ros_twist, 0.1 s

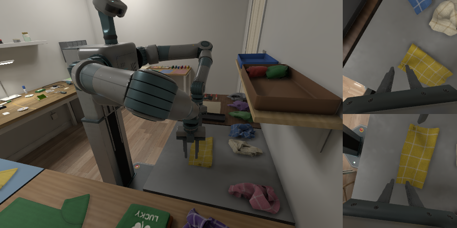R 483 -147 815, 0 8 -100, 99 13 1, 40. L 474 85 818, 0 -10 -99, 70 -71 8, 40. Camera 591 -769 1377, -27 85 -46, 96 28 -5

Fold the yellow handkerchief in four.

right_twist: {linear: {x: 0.008, y: -0.004, z: 0.007}, angular: {x: -0.12, y: 0.01, z: 0.59}}
right_gripper: {position: 0.040}
left_twist: {linear: {x: 0.042, y: 0.063, z: 0.041}, angular: {x: -0.01, y: -0.03, z: -0.49}}
left_gripper: {position: 0.040}
